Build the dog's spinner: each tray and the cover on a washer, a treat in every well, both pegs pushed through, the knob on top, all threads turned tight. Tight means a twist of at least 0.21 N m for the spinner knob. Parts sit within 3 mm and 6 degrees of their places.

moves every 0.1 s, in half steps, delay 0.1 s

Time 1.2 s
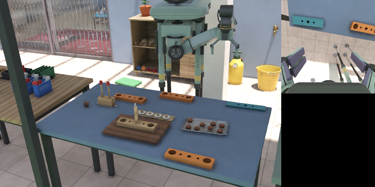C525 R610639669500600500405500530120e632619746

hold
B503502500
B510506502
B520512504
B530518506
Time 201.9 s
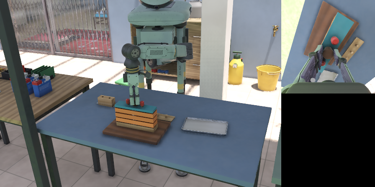C525 R481663587500600500502500600031e549623643

R500500500500596500500
R500500500500574500500
R501500498502548501504e497508496
R501500498502536501500
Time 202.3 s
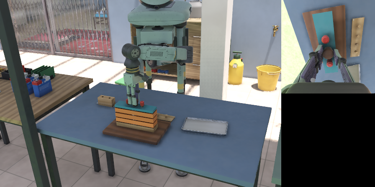C525 R481663587500600500560500580031e549627641

R499500497500534500500
R498500499500532500500
R498500499500524500510
R499500497500478500506e500490504
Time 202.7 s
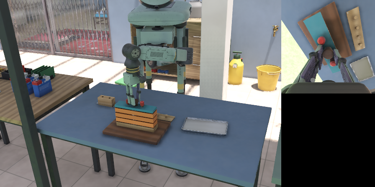C525 R481663587500600500579500562031e549629641

R500500500500430500500
R502498501500404500500
R500498500500398500500e502480508
R500500500500402500500
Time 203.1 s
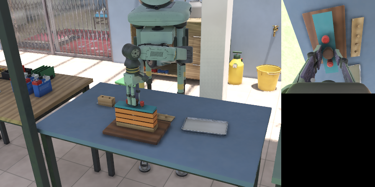C525 R481663587500600500549500587037e549627641

R500500500500414500488
R500500500500482500500e499496502
R500500500500556500500
R500500500500594500500e500514496
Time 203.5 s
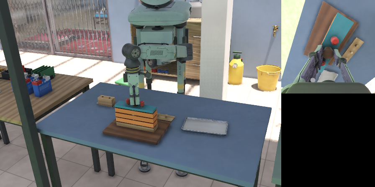C525 R481663587500600500502500600031e549624643

R500500500500600500500
R500500500500600500500e499516493
R501500498500590500510
R499500497500544500506
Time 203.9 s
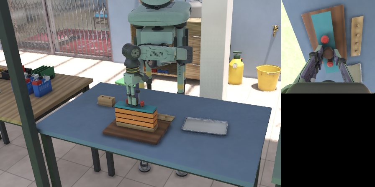C525 R481663587500600500566500575031e549627641

R498500499500494500500
R500500500500472500500e501494503
R502500501500466500500
R500500500500466500500
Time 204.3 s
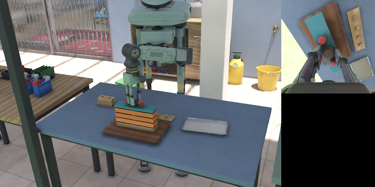C525 R481663587500600500574500567037e549628641

R500500500500462500500e502488505
R500500500500440500500
R500500500500416500500
R500502500500404500500e501482507
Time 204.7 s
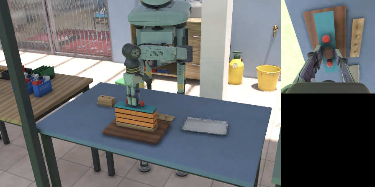C525 R481663587500600500548500588037e549626642

R500500500500414500488
R500498500500482500500
R500500500500554500500e500512496
R500502500500594500500
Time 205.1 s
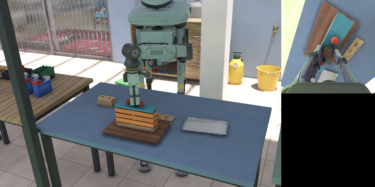C525 R481663587500600500502500600032e549624642

R500502500500602500500e501518494
R500502500500600500500
R500502500500586500510e500512496
R498502499500516500506
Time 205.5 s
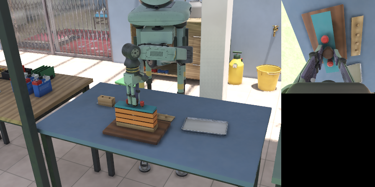C525 R481663587500600500567500575030e549628641

R498502499500444500500e500490504
R498502499500408500500
R501502498500402500500e502482508
R501500498499402502500
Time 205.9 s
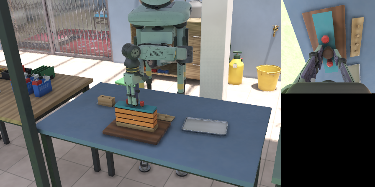C525 R481663587500600500549500587033e549626641

R502498501500408500500e502482508
R499498502500442500500
R498500499500478500500
hold
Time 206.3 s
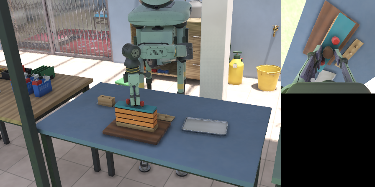C525 R481663587500600500490500599037e549623643

R500500500
R500500500500506500488
R500500500500540500500
R500500500500578500500e500512496
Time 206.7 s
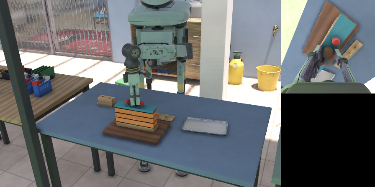C525 R481663587500600500490500600037e549623643

R500500500500598500500
R500500500500600500500e500514496
R501500498500600500500
R501500498500590500505
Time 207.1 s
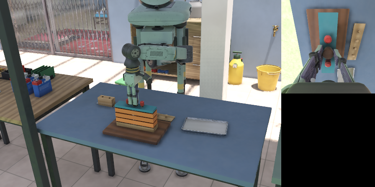C525 R481663587500600500551500586031e549626642

R501500498500546500500
R499500497500496500500e501494503
R500500500500472500500
R500500500500466500500
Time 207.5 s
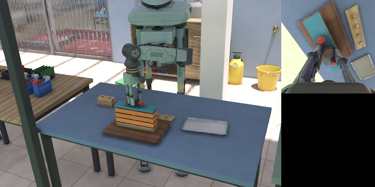C525 R481663587500600500578500563036e549628641

R500502500500466500500
R500500500500462500500
R499498502500440500500e502488505
R499500502500416500500
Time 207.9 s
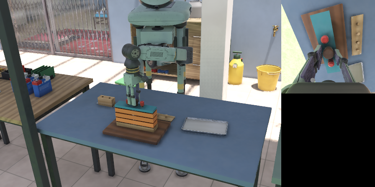C525 R481663587500600500559500581036e549627641

R500500500500402500500e501478510
R501500498500416500488
R500498500500484500500
R500500500500556500500e502510496
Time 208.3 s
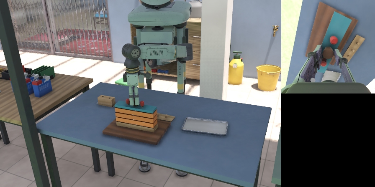C525 R481663587500600500500500600036e549623643

R500502500500590500500
R500502500500598500500e501518494
R500502500500600500500
R501502498500588500510e500514496
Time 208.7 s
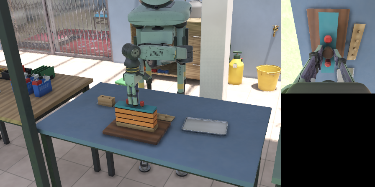C525 R481663587500600500550500586030e549626641

R499502497500518500506
R499502497500444500500e500490504
R500500500500408500500
R502498501500402500500e502482508
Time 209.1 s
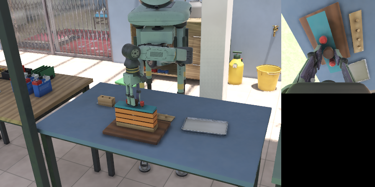C525 R481663587500600500564500577036e549627641

R500500500500400500500
R500500500500414500488e501482507
R500500500499482502500
R500500500500554500500
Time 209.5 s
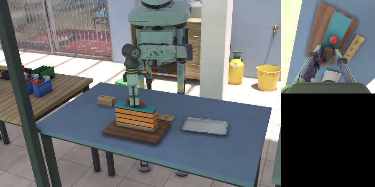C525 R481663587500600500500500600033e549624642

R500500500500592500500e499516493
R500500500500602500500
R500500500500602500500e500514496
R498500499500586500510
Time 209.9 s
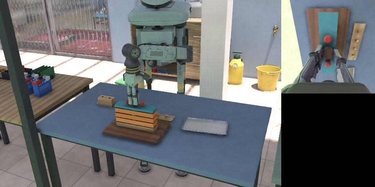C525 R481663587500600500552500586031e549627641

R498500499500518500506
R501500498500444500500e499492502
R502500501500406500500
R500498500500400500500e501482507
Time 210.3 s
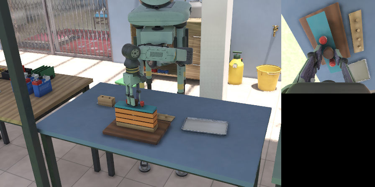C525 R481663587500600500565500576037e549628641

R498500499500402500500e500478509
R500500500500414500488
R502500501500480500500
R500500500500554500500e501506498
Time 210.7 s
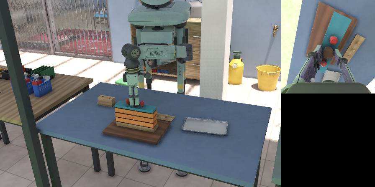C525 R481663587500600500501500600033e549624642

R500500500500592500500
R500500500500598500500
R501500498500598500500e499518493
R501500498500586500510
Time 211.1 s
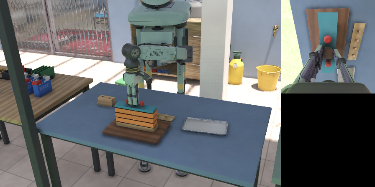C525 R481663587500600500552500586031e549627641

R501500498500520500506e500500500
R499500497500446500500
R500500500500408500500e501482507
R499500502500400500500
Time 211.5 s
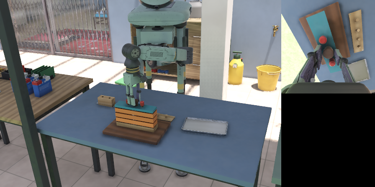C525 R481663587500600500565500576037e549628641

R500498500500400500500e501478510
R500500500500412500488
R500500500499482502500
R500502500500558500500e502512496
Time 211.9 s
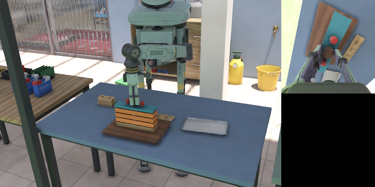C525 R481663587501600500499500600033e549623643

R500500500500594500500
R500500500500600500500e499518493
R500500500502600501500
R500500500500586500510e498512495
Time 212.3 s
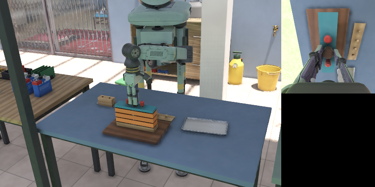C525 R481663587500600500552500586031e549627641

R498500499500516500506
R501500498500444500500e500488504
R500502500500408500500
R500500500500402500500e501482507
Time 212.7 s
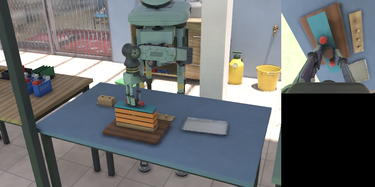C525 R481663587500600500564500577037e549627641

R500500500500400500500
R500500500500414500488e501482507
R500500500500482500500
R500498500500556500500
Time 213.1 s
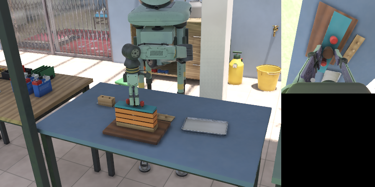C525 R481663587500600500500500600033e549624643

R500500500502592501500e499518493
R500500500502600501500
R501500498500600500500e498514495
R501500498500592500510
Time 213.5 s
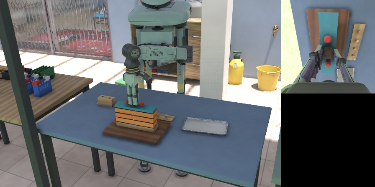C525 R481663587500600500551500586031e549627641

R501500498500546500506
R498500499500498500500
R498500499500472500500
R500498500500466500500e501492503
